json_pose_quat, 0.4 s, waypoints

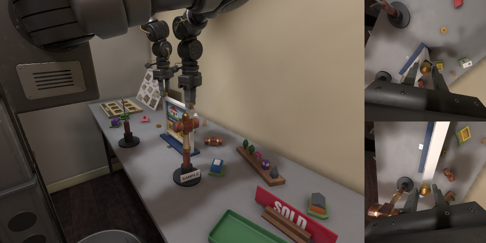R 497 -95 249, 0 0 -100, 93 37 0, 35. L 517 135 248, 0 0 -100, 94 35 0, 35. Camera 15 -683 489, 55 74 -39, 80 -61 -3
{"right": {"position": [0.497, -0.095, 0.249], "rotation": [0.000, 0.560, 0.829, 0.001], "gripper": 0.035}, "left": {"position": [0.517, 0.135, 0.248], "rotation": [0.000, -0.569, -0.822, -0.001], "gripper": 0.035}}

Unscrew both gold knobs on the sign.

{"right": {"position": [0.496, -0.096, 0.249], "rotation": [0.002, 0.896, 0.445, 0.001]}, "left": {"rotation": [0.000, -0.901, -0.434, -0.001]}}
